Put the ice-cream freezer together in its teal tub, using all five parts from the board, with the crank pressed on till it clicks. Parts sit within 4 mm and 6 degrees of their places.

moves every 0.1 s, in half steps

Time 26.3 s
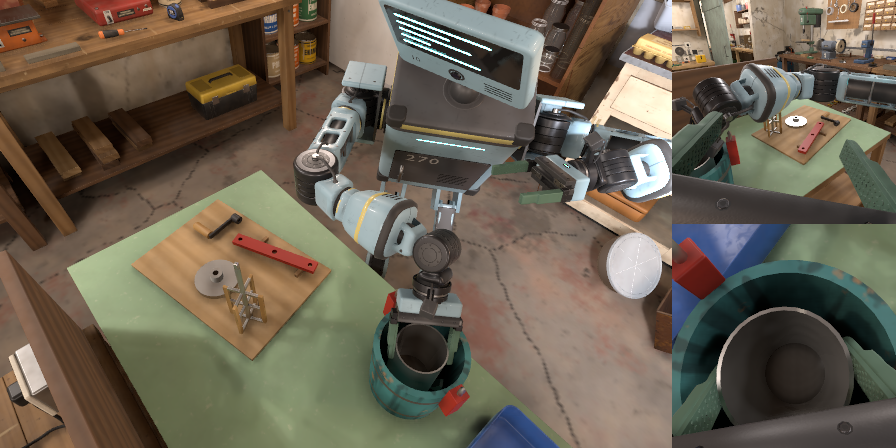C548 R550681327495583444400500509100e498644411 L592628393401509489491526596110e719636422

R500504500500500500510
hold
hold
hold
R500494500
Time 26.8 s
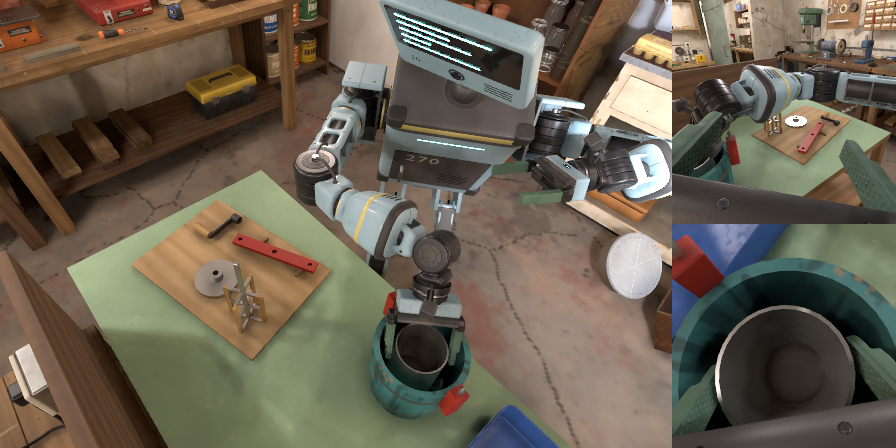C548 R550682327495583444400500509110e498644411 L592628393401509489491526596110e719636422

R500476506
R496456514
R483444522500502500500e480466510
R469442528500504500500e469462515
R441450534498506501500
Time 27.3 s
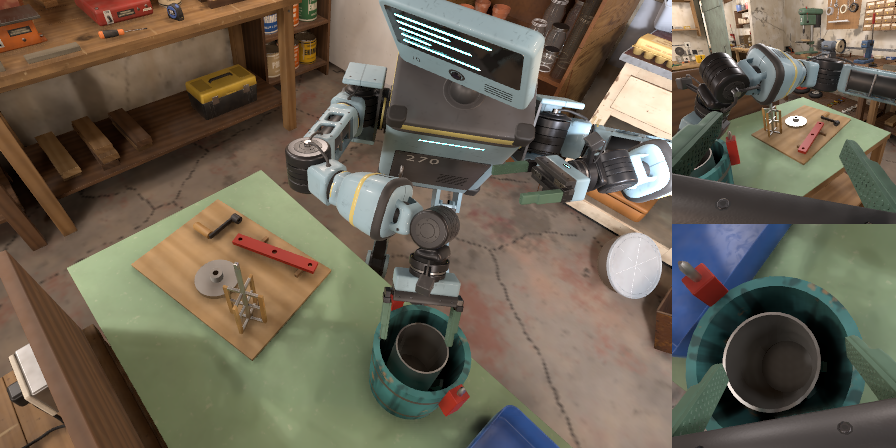C548 R546669332494582444401500511110e494638413 L592628393401509489491526596110e719636422

R418460539498510501500
R408470542498510501500
R406474541498510501460
R404476541498512501460
R406476541498512501460
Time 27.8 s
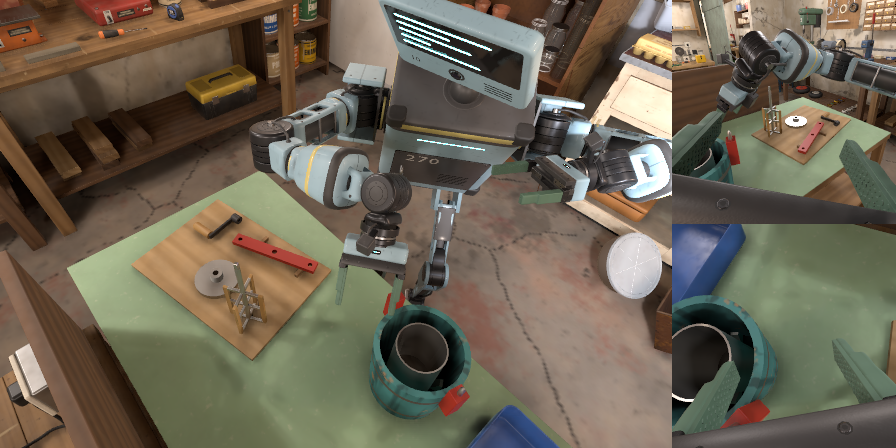C548 R520661344488581442402500521080e474635425 L592628393401509489491526596110e719636422

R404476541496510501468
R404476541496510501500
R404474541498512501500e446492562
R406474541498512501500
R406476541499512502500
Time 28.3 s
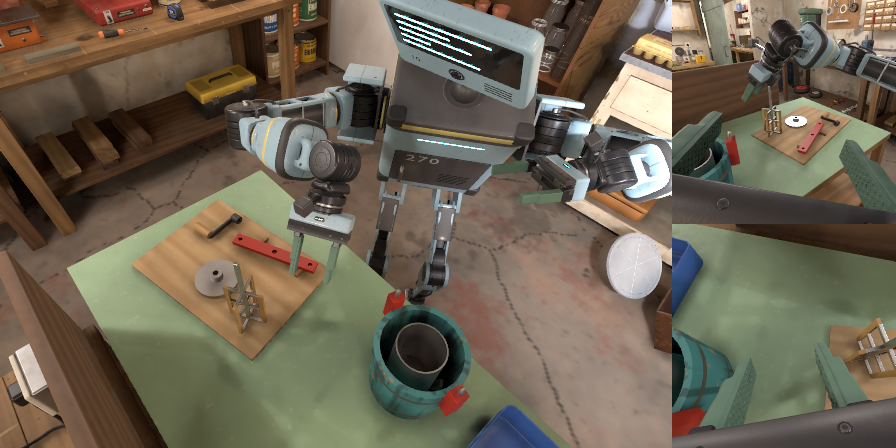C548 R494654355481579441405500531055e459634442 L592628393401509489491526596110e719636422

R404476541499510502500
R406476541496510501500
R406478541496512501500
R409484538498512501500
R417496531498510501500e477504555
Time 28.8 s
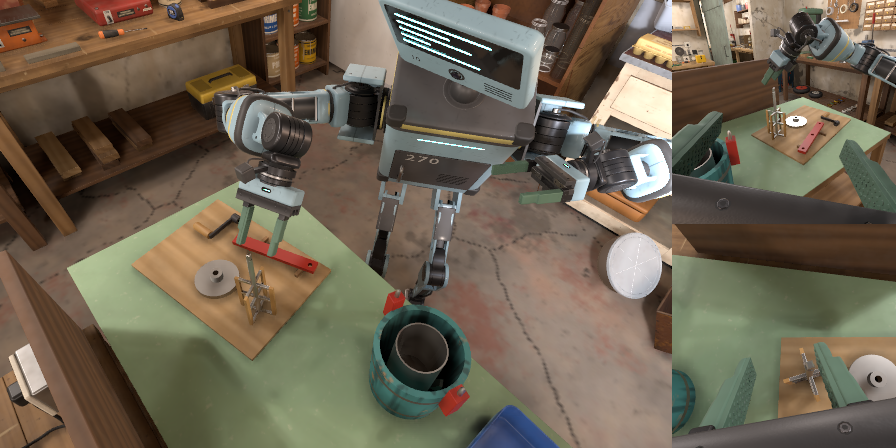C548 R469649366474577442409500541055e449637459 L592628393401509489491526596110e719636422

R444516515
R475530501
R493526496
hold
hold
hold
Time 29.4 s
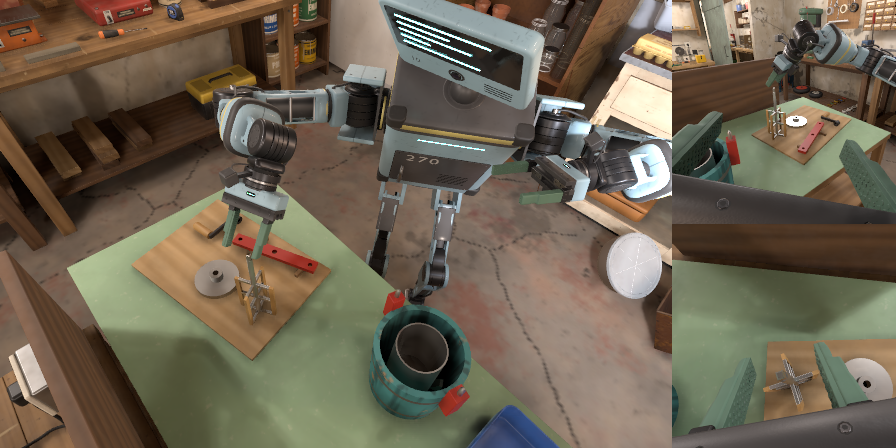C548 R463653367473577442409500542055e447638464 L592628393401509489491526596110e719636422

R515502516500502500500
R527508527
R517530516
R503556495
R495566483500500500500
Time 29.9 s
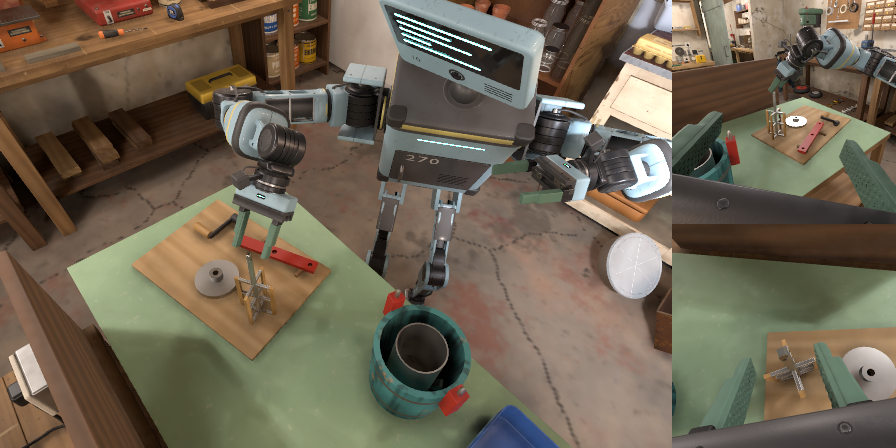C548 R467660370473577442410500543055e446641466 L592628393401509489491526596110e719636422

R492558479
R493544483
R495530489
R498516494
hold
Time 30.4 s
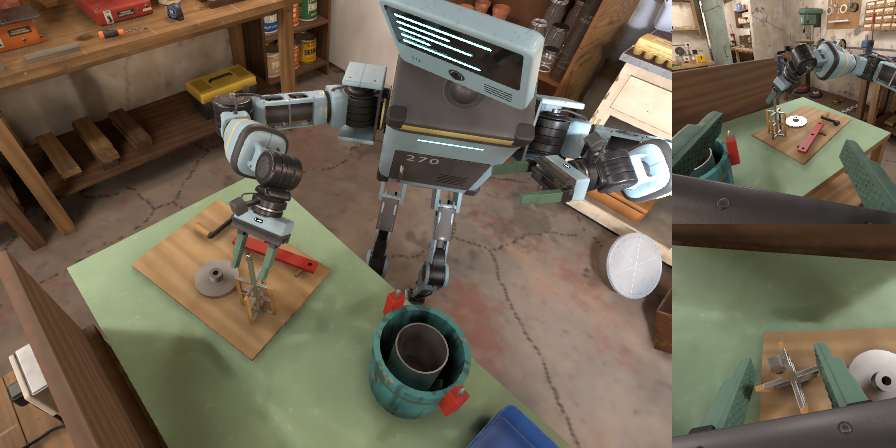C548 R465671366473577442410500543055e446644465 L592628393401509489491526596110e719636422

hold
R500498500500500500460
R500498500500500500460
R500500500500500500460
R500500500500500500464
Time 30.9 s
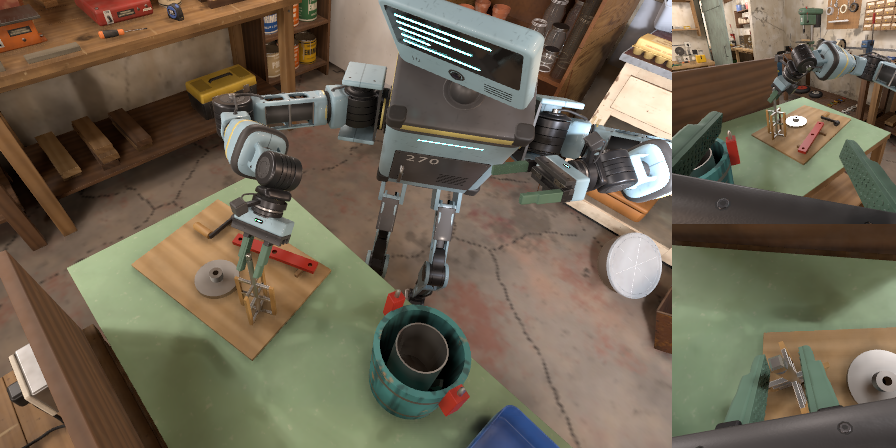C548 R465671366473577442410500543021e446644465 L592628393401509489491526596110e719636422

hold
hold
hold
hold
R501478498
R507456494500498500500
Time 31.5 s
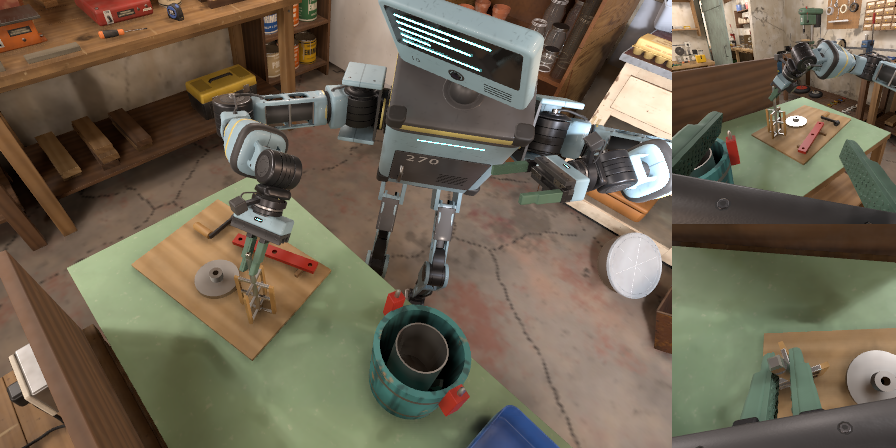C548 R465668366473577442410500543012e446644465 L592628392401509489491526596110e719636422

R524440482500494500500e509472474
R542436473498490501500
R558434462498484501500
R568440455500482500500
R572436449498480501500
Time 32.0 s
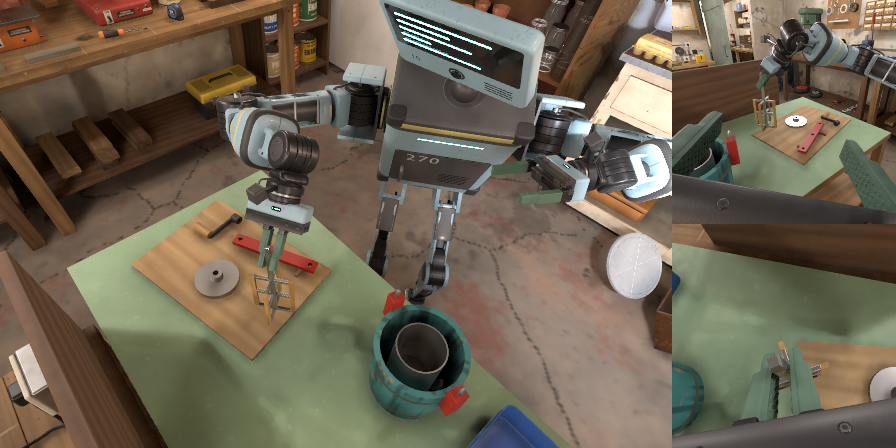C548 R479651356481577439405500531012e451637453 L592628393401509489491526596110e719635422

R573438451498480501500
R571438452498480501500e544464445
R571438452500480500500e549458448
R571436452500480500500
R571436452498480501500
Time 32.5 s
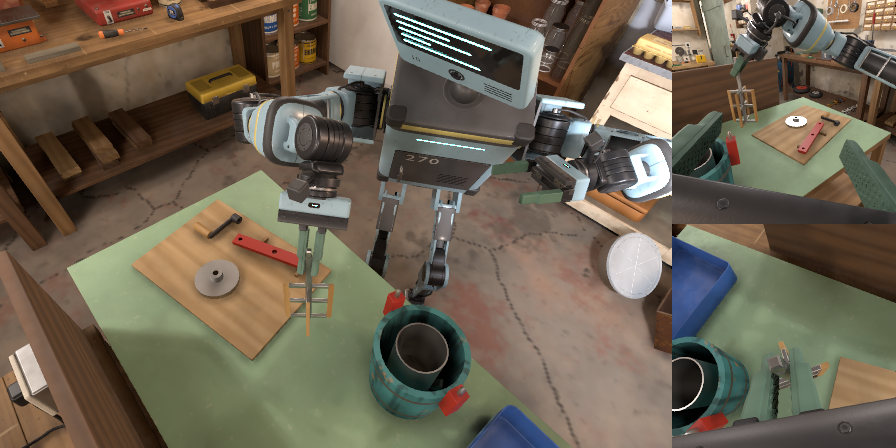C548 R498635342493577437401500512012e464627438 L592628392401509489491526596110e719636422

R571440452498482501500
R572440454498482499500
R577442456498480499500
R582450459500478500500
R590462465500478500500
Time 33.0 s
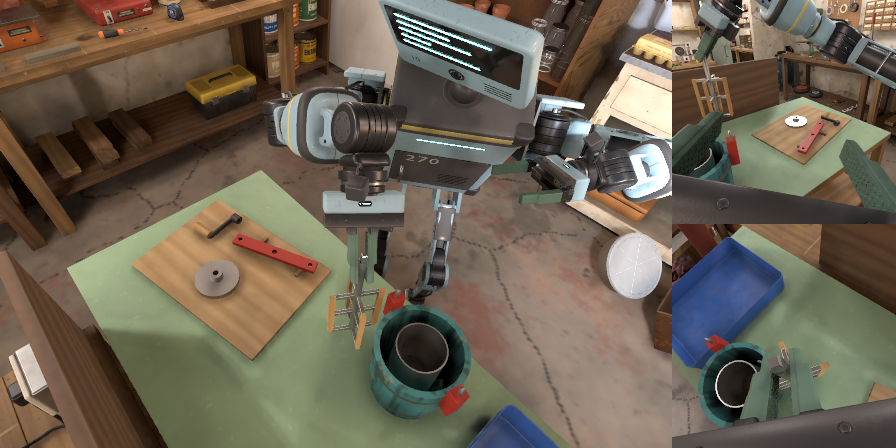C548 R519620330505577436400501492012e483618425 L592628392401509489491526596110e719636422

R599478475498480501500
R602496486498480501500
R603508494500480500500
R596518499500482500500
R586524501500484500500
